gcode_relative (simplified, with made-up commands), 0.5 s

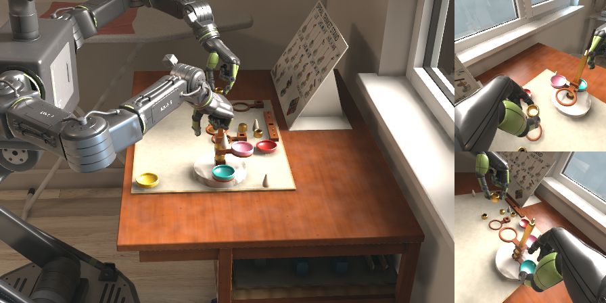R 470 -60 173, -20 24 -95, 78 63 0, 23, tips 15 21 124, 15 73 125, 6 43 72, -10 40 64, -21 38 58. L 481 165 175, -12 -45 -88, -97 26 0, 10, tips 15 -28 124, 15 -63 125, 7 -44 66, -10 -40 59, -21 -40 53. Base. Camera 608 -1557 982, -5 86 -50, 100 7 2

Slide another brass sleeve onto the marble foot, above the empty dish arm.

T1 G91 G1 X-76.8 Y-12.4 Z-39.8 A-11.0 B-10.4 C39.3 S44.8
T1 M100 (thumb) 0.0 -15.7 0.0
T1 M100 (index) 0.0 16.3 0.0
T1 M100 (middle) 0.0 -0.2 1.4
T1 M100 (ring) 0.1 0.2 0.6
T1 M100 (little) -0.8 1.0 -0.3
T2 G91 G1 X12.4 Y-118.8 Z68.2 A0.0 B0.0 C0.0 S0.0
T2 M100 (middle) 0.1 -0.5 -1.6
T2 M100 (ring) 0.1 -0.5 -1.1
T2 M100 (little) -0.4 -1.1 -1.2
